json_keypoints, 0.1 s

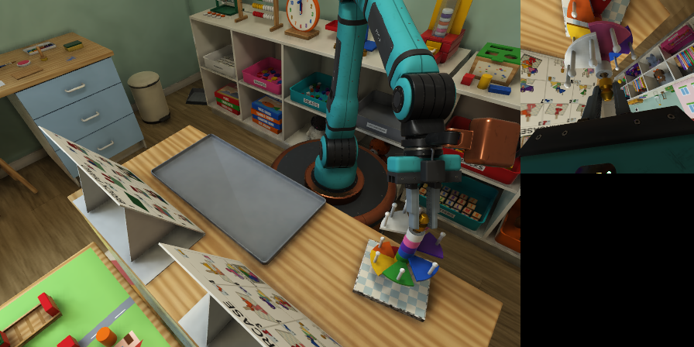R 679 -7 222, 64 -1 -77, 2 100 0, 21. Camera 1014 -282 688, -72 -3 -69, 1 100 -6
{"arm": {"points": [602.1, -5.5, 313.7, 679.0, -27.5, 221.9, 679.7, 13.5, 221.8]}}

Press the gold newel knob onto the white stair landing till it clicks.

{"arm": {"points": [602.2, -5.2, 303.5, 679.2, -16.8, 211.7, 679.5, 3.2, 211.6]}}
